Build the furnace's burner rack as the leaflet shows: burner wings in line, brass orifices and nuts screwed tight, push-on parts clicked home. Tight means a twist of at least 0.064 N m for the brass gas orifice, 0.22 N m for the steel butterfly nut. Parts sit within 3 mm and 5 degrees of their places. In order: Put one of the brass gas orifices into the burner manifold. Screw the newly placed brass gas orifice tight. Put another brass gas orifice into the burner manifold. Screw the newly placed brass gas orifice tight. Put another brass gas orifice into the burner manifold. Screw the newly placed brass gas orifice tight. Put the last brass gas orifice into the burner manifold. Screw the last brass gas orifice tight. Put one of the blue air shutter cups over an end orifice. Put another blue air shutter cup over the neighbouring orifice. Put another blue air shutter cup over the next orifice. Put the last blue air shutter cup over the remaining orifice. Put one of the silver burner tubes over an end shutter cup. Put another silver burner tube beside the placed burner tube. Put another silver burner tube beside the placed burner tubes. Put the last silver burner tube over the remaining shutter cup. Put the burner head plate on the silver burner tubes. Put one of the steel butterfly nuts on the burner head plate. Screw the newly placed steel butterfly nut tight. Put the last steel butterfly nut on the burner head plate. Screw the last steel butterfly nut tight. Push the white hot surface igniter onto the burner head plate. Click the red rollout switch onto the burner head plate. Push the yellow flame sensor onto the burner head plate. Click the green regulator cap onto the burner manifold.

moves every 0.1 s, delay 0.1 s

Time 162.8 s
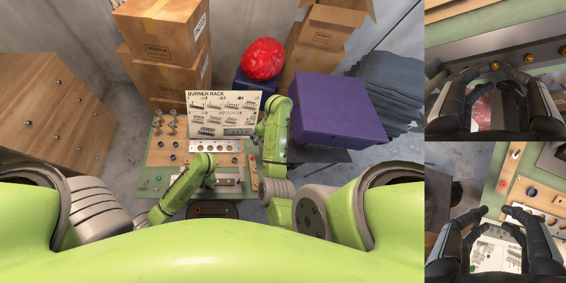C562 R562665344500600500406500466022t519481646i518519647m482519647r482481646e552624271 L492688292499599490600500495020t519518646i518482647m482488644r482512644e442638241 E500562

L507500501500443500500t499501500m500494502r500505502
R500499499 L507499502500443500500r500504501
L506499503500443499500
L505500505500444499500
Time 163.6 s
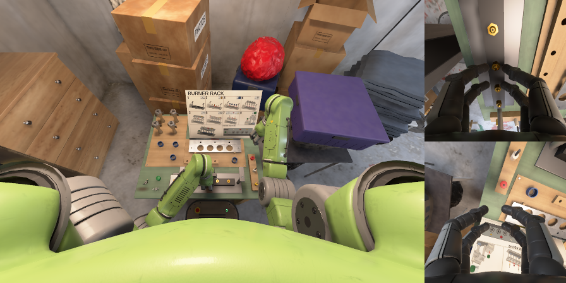C562 R562664344500600500406500466022t519481646i518519647m482519647r482481646e552623271 L496688297511599501489500599022t518519646i518481646m482482646r482518646e440642239 E500562

L497500507500444500500
L495500505500443500500
L494499504500443500500
L493499503500443500500
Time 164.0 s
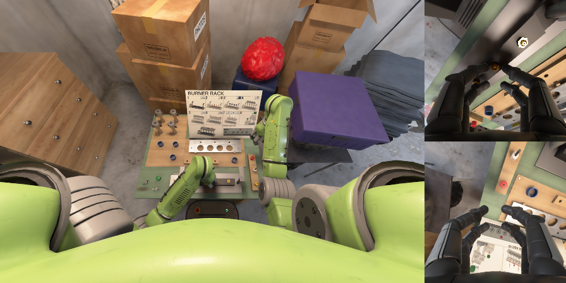C562 R562664344500600500406500466022t519481646i518519647m482519647r482481646e552623271 L494688300506599509418500557022t518519646i518481646m482482646r482518646e440643239 E500562

L493500502500443500500
L492500500500444500500
L492499499500444500500
L493499497500443500500
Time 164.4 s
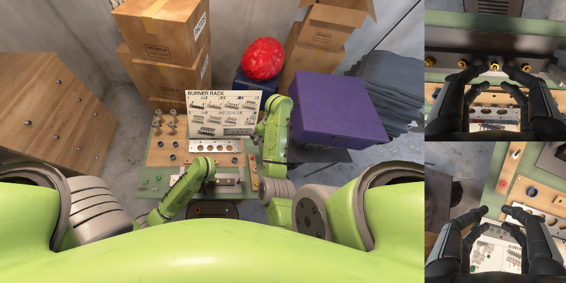C562 R562664344500600500406500466022t519481646i518519647m482519647r482481646e552623271 L491688301498599510403500475022t518519646i518481646m482482646r482518646e440643240 E500562

L493500495500444500500
L494500494500447500500
L497502496500465500500
L499504497500484500500
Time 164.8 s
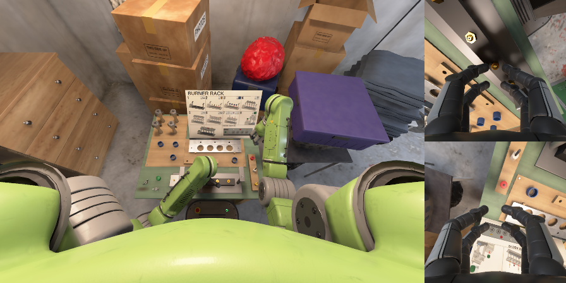C562 R562664344500600500406500466022t519481646i518519647m482519647r482481646e552623271 L488689299492599506444500417022t518519646i518481646m482482646r482518646e441644241 E500562

L499503498
L499501499500499500500
L500500499
hold
hold
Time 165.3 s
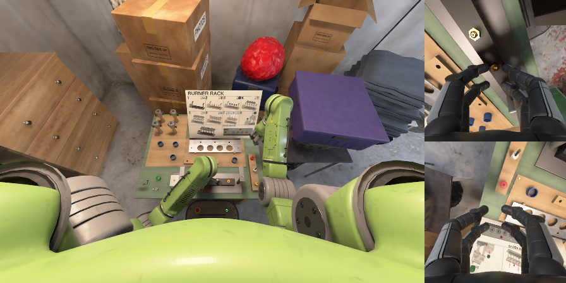C562 R562664344500600500406500466022t519481646i518519647m482519647r482481646e552623271 L488690299491599505449500414022t518519646i518481646m482482646r482518646e441644241 E500562

hold
Lt500496500i500504500m500504500r500496500
L500499499500501500500
L500499499500503500500t500495500i500504500m500504500
L500500500500507500500t500496500i500505500m500504500r500496500
L502500502500525500500t500496500m500504500r500496500
